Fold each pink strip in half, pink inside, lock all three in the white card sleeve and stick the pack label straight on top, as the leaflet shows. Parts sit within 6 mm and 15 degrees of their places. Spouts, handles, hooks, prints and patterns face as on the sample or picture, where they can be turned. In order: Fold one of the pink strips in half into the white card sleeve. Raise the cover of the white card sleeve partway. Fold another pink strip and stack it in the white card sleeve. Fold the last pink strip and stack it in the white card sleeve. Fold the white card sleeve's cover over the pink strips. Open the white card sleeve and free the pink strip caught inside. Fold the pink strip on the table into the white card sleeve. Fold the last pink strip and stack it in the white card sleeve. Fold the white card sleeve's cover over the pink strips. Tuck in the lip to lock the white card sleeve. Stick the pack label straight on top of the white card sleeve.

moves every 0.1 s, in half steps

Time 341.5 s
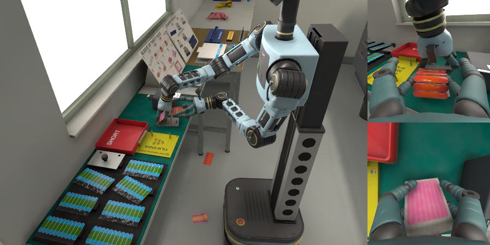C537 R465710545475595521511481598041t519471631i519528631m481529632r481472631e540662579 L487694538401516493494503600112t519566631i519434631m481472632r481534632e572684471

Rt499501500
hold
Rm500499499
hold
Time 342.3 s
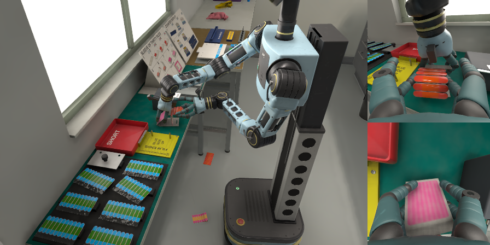C537 R465710545475595521511481598040t518472631i519528631m481528631r481472631e540662579 L487694538401516493494503600112t519566631i519434631m481472632r481534632e572684471

Rt500501500
hold
L501500498500504500500
L499500496500510500500
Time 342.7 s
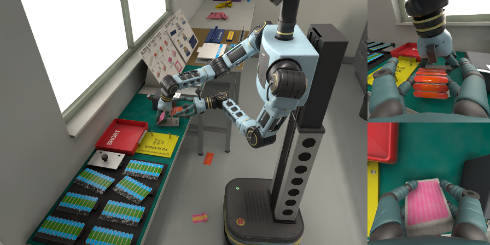C537 R465710545475595521511481598040t518472631i519528631m481528631r481471632e540662579 L486694538401516494495503600112t519566631i519434631m481472632r481534632e572684471

Rr500501499 L498500493501518498500
L497502491501524498500
L495504490501528496500r500493500
L497508489500530494500
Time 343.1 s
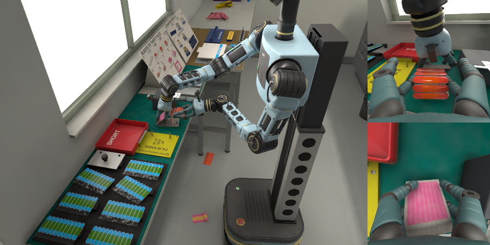C537 R465710545475595521512481598039t518473631i519528631m481528631r481471631e540661579 L486695537402517505506502600112t519566631i519434631m481474631r481534632e572685464

L499512489501528490500
Rt500499500r500502500 L502516492500520487500
L504522495500512487500
Rt500498500r500503500 L503526497500506487500
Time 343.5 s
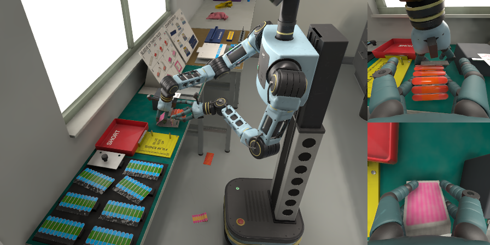C537 R465710545476595521512481597039t519473631i519528631m481529631r481470631e540661579 L486698536404523518519501598112t519566631i519434631m481476631r481533632e572686457

L502528499500502487500
Rm500497500r500504500 L502526499500500487500e496498499
Rt500498500 L502522499499500489500m500504499
Lm500505499
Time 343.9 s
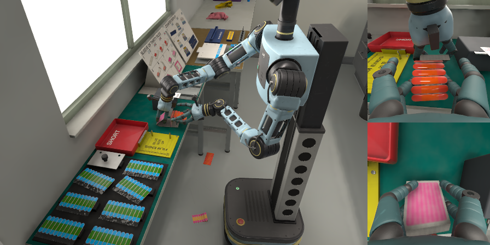C537 R465710545476595522512481597040t519473631i519528631m481529632r481471631e540661579 L486702536407530519520500598112t519566631i519434631m481476631r481532632e572686457

Rt500498500r500504500 L503508497r500494500
Rm500496499 Lm500505499
Rt500498500r500505500 Lr500493499
hold
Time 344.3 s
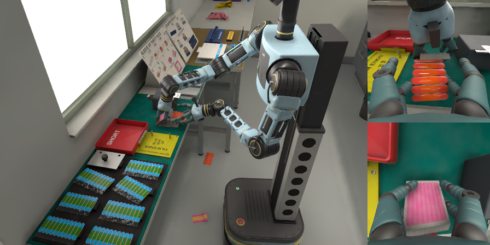C537 R465710545475595522512481597040t519472631i519528631m481529631r481471631e540661579 L486703536407531519520500598112t519566631i519434631m481478631r481533633e572686457

Rm500495499
hold
R499500502t499498501 L501502498
R495498503 L496502499
